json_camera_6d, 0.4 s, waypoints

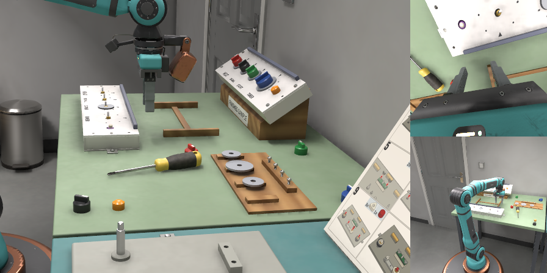R -133 -78 1365, -4 95 32, -18 -32 93, 54. Base. Camera 448, 4 -95 -31
{"arm": {"position": [-0.133, -0.078, 1.365], "rotation": [-0.983, 0.020, -0.184, -0.180, -0.320, 0.930], "gripper": 0.054}, "base": [0.000, 0.000, 0.000]}

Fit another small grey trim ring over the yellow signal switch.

{"arm": {"position": [-0.031, -0.035, 1.252], "rotation": [-0.980, 0.022, -0.199, -0.196, -0.311, 0.930], "gripper": 0.054}, "base": [0.000, 0.000, 0.000]}
